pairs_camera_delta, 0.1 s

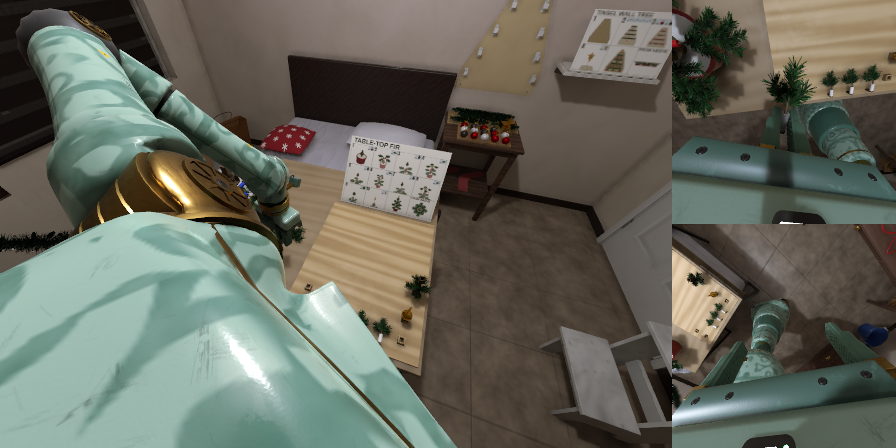R 398 184 64, 0 66 75, 56 62 -55, 110. L -136 41 657, 2 67 75, 77 47 -44, 10. Base. Head 56 49. Camera 819, 0 -66 -75

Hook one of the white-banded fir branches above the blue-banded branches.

R: position x=+0 y=+0 z=+0 | L: position x=-27 y=-58 z=-7 rotation rx=+0.0 ry=+3.6 rz=+4.1 grip=-10
